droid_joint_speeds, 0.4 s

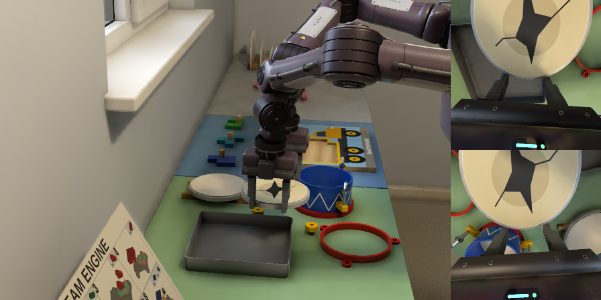R joints 102 22 -115 96 -69 9 81, 478 -88 111, 0 -1 -100, 99 -14 0, 60. L joints 102 18 -117 90 -68 12 63, 500 74 111, 0 1 -100, -99 13 0, 60. Torso joints 686. Base. Camera 431 1383 745, 12 -92 -36, -99 -13 1

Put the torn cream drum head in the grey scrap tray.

[-0.21, -0.67, -0.06, -0.95, 0.06, 0.21, -0.39, 0.45, -0.07, 0.20, -0.19, -0.26, 0.13, 0.02, -0.22, 0.46, 0.001, 0.000, 0.000, 0.000]
